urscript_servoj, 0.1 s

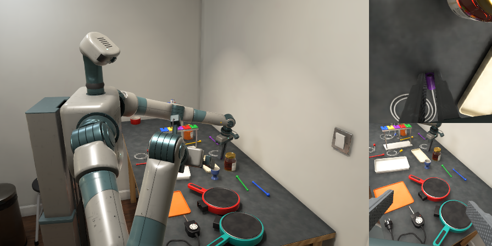R joints 17 54 32 144 -64 90 -2, 369 -262 419, 34 77 -54, 91 -42 -2, 128. L joints 64 39 -68 41 -115 85 -50, 692 560 16, -11 14 -98, -77 -63 0, 15. Torso joints 776. Base. Camera 241 -1071 836, 12 93 -33, 99 -13 0
servoj([0.2916, 0.9424, 0.5590, 2.5153, -1.1121, 1.5692, -0.0294]) # right
rq_move(0) # right
servoj([1.1189, 0.6877, -1.1816, 0.7101, -2.0063, 1.4800, -0.8798]) # left
rq_move(226) # left
set_torso([0.776])
set_base([0.000, 0.000, 0.0000])

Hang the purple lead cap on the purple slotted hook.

servoj([1.1237, 0.7021, -1.1808, 0.7412, -2.0044, 1.4961, -0.8661]) # left
rq_move(240) # left
